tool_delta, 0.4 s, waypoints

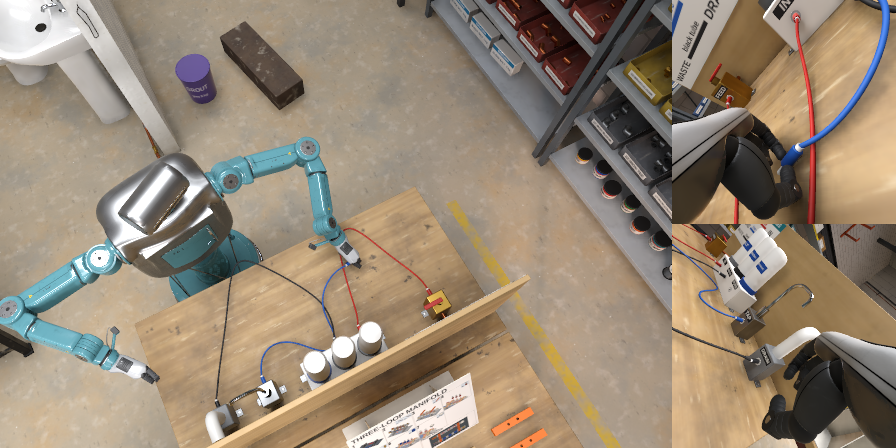R -654 1718 173, 26 93 -25, 88 -34 -34, 14, tips 17 27 107, 17 68 108, 6 44 74. L -2 1897 617, 16 99 4, -73 8 68, 3, tips 18 -33 106, 18 -59 108, 7 -43 68. Base. Camera 1897, -3 93 38, 100 3 0

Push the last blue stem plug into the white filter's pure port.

R500500500500500500501t501500500i500500500m500500500 L500500501500500500507t500505500i499496500m500500500 B500500500
